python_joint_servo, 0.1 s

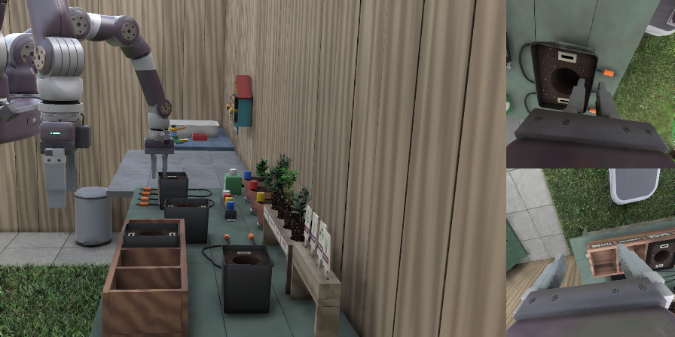R joints 51 22 23 112 1 23 -51, 273 -446 263, 0 1 -100, 0 100 1, 94. L joints 36 58 23 76 0 24 58, 415 449 109, 0 0 -100, -100 -8 0, 24. Torso joints 866. Base. Camera 454 -1405 495, 15 97 -19, 99 -14 4
right.servo_j([0.886, 0.390, 0.404, 1.947, 0.009, 0.410, -0.894])
right.gripper.move(0.094)
left.servo_j([0.634, 1.007, 0.397, 1.319, -0.001, 0.414, 1.013])
left.gripper.move(0.024)
torso.move(0.866)
base.move(0.000, 0.000, 0.000)

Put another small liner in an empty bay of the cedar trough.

left.servo_j([0.632, 1.015, 0.399, 1.314, 0.000, 0.406, 1.014])
